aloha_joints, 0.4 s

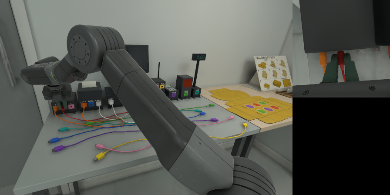R joints -41 61 39 -14 65 44, 703 412 850, 33 0 -94, 2 -100 1, 11. Torso joints 330. Base. Camera -59 242 1195, 87 -31 -39, -32 -95 3
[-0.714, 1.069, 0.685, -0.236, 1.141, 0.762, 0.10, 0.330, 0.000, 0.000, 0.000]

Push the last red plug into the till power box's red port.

[-0.708, 1.083, 0.662, -0.247, 1.124, 0.755, 0.00, 0.330, 0.000, 0.000, 0.000]
